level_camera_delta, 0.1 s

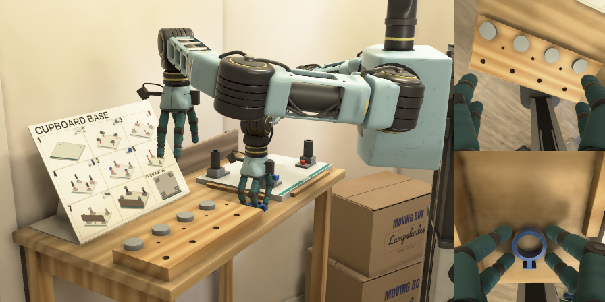R 79 525 1362, 0 100 0, 54 0 84, 37, tips 19 -27 131, 19 26 131, -19 26 131, -19 -26 131. L -107 305 1144, 0 100 0, 23 0 97, 112, tips 19 66 131, 19 -66 131, -19 -66 131, -19 66 131. Base. Camera 512, 0 27 96, 100 0 0

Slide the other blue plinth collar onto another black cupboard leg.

R500504500500500500501t500500500i500501500m500501500r500499500 L500500500500500500500 B500500500
